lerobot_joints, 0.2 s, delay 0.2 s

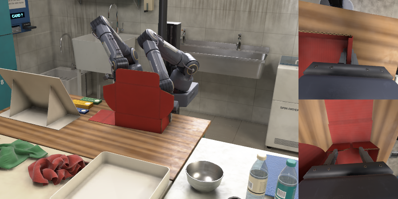R joints -9 47 22 92 -41 59 -42, 477 -34 87, 1 1 -100, -100 -6 -1, 68. L joints -41 71 -71 97 -138 -72 147, 408 213 26, -37 -2 -93, -5 100 0, 10. Torso joints 487. Base. Camera 1903 727 751, -86 -36 -36, -39 92 2
{"right_j1.pos": -8.5, "right_j2.pos": 47.2, "right_j3.pos": 22.2, "right_j4.pos": 92.0, "right_j5.pos": -40.8, "right_j6.pos": 59.1, "right_j7.pos": -42.1, "right_grip.pos": 62, "left_j1.pos": -40.5, "left_j2.pos": 70.8, "left_j3.pos": -70.7, "left_j4.pos": 97.3, "left_j5.pos": -137.7, "left_j6.pos": -72.2, "left_j7.pos": 146.7, "left_grip.pos": 9, "t1.pos": 487.3, "forward.pos": 0.0, "left.pos": 0.0, "turn_left.pos": 0.0}

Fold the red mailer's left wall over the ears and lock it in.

{"right_j1.pos": -8.3, "right_j2.pos": 48.0, "right_j3.pos": 22.0, "right_j4.pos": 91.9, "right_j5.pos": -40.7, "right_j6.pos": 59.3, "right_j7.pos": -42.4, "right_grip.pos": 63, "left_j1.pos": -39.1, "left_j2.pos": 72.2, "left_j3.pos": -69.4, "left_j4.pos": 97.1, "left_j5.pos": -136.7, "left_j6.pos": -70.9, "left_j7.pos": 146.3, "left_grip.pos": 8, "t1.pos": 485.4, "forward.pos": 0.0, "left.pos": 0.1, "turn_left.pos": 0.0}
